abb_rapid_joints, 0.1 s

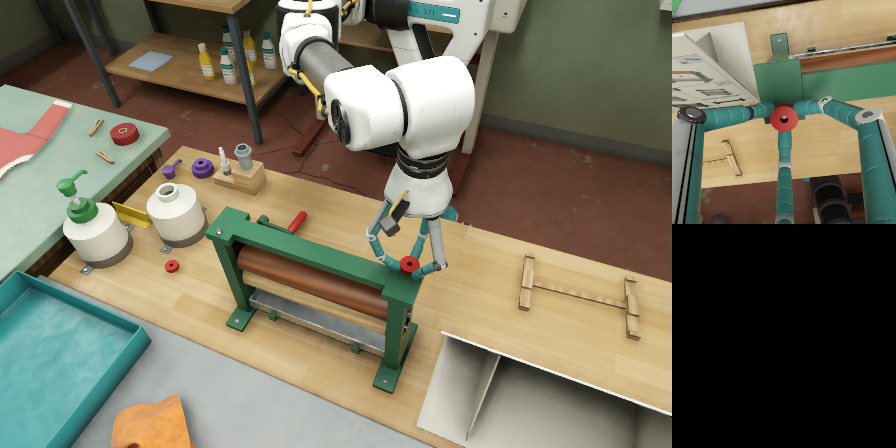R joints 108 -9 -88 36 -82 101 -9, 631 168 262, 0 0 -100, -57 -82 0, 23, tips 0 -17 198, 16 8 199, -16 10 199. Torso joints 289. Base. Camera 1041 282 830, -58 -33 -75, -45 89 -5
MoveAbsJ [108.4,-9.3,-87.7,36.0,-82.5,100.6,-8.7], vmax, fine, tool0;
g_MoveTo 22.9;
Set_thumb [0.0,-17.3,198.2];
Set_index [15.7,8.4,198.8];
Set_middle [-15.5,10.2,199.2];
Set_torso [289.3];
Set_base [0.0,0.0,0.0];

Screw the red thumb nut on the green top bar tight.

MoveAbsJ [108.6,-9.3,-88.2,36.2,-81.8,100.4,27.9], vmax, fine, tool0;
g_MoveTo 8.0;
Set_thumb [0.0,6.6,189.3];
Set_index [-17.3,-7.6,183.8];
Set_middle [15.4,-11.8,183.2];
Set_base [0.1,-0.1,0.0];
